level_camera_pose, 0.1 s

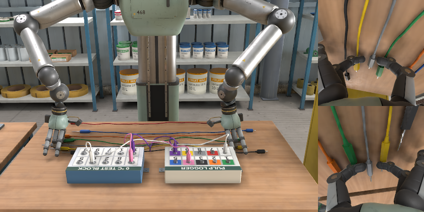R -435 665 1195, -12 99 -9, -1 -9 -100, 22, tips 0 -20 127, 23 102 129, 0 20 131, -23 103 129. L 294 668 1182, 13 99 -8, -9 9 99, 24, tips 0 21 129, 23 -102 129, 0 -20 131, -23 -102 129. Base. Camera 671, -1 38 92, 100 2 0
R391666549488599491499491400022t500500500i500500500m500500500r500500500 L574667546513599492491509599024t500500500i500500500m500500500r500500500 B500500500

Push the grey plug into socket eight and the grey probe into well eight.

R392667549488599490499490401024t500498503r500501500 L574668545514599492491509599024t500501501m500501500r500500501
